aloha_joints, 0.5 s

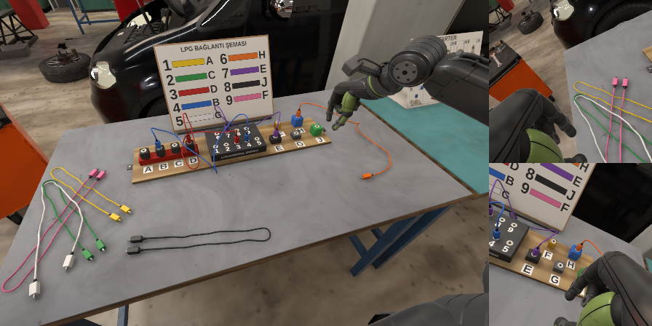R joints 103 80 -93 105 80 -64 41, 493 -395 1038, 3 17 -98, 98 -17 0, 12, tips 15 28 124, 15 66 125, 6 44 74, -10 40 66, -21 39 60. L joints 104 81 -93 106 79 -64 41, 491 395 1037, 3 -16 -99, -98 -18 0, 12, tips 15 -28 124, 15 -66 126, 6 -43 74, -10 -40 66, -21 -39 60. Torso joints 405. Base. Head -18 45. Camera 98 -25 1376, 67 -21 -71, -30 -95 0
[1.810, 1.407, -1.630, 1.844, 1.384, -1.122, 0.720, 0.12, 0.015, -0.028, 0.124, 0.015, -0.066, 0.126, 0.006, -0.043, 0.074, -0.010, -0.040, 0.066, -0.021, -0.039, 0.060, 1.798, 1.404, -1.616, 1.837, 1.389, -1.115, 0.714, 0.12, 0.015, 0.028, 0.124, 0.015, 0.066, 0.125, 0.006, 0.044, 0.074, -0.010, 0.040, 0.066, -0.021, 0.039, 0.060, 0.405, 0.000, 0.000, 0.000, -0.310, 0.790]

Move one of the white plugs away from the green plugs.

[1.811, 1.405, -1.630, 1.846, 1.381, -1.124, 0.724, 0.12, 0.015, -0.028, 0.124, 0.015, -0.066, 0.126, 0.006, -0.043, 0.074, -0.010, -0.040, 0.066, -0.021, -0.039, 0.060, 1.797, 1.405, -1.617, 1.834, 1.390, -1.112, 0.710, 0.12, 0.015, 0.028, 0.124, 0.014, 0.066, 0.125, 0.006, 0.044, 0.075, -0.010, 0.041, 0.066, -0.021, 0.039, 0.059, 0.405, -0.004, 0.067, -0.204, -0.308, 0.790]
